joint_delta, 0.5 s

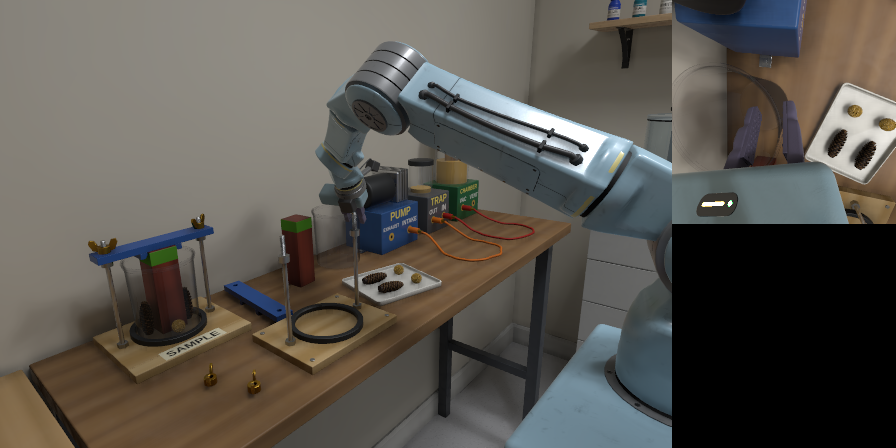R joints -16 62 -48 75 9 45 -139, 714 -186 119, 18 -50 -85, -95 -30 -3, 26. Torso joints 585. Base. Camera 32 588 406, 67 -68 -28, -72 -69 -4

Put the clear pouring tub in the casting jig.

R505508503487499504503480 B500500500
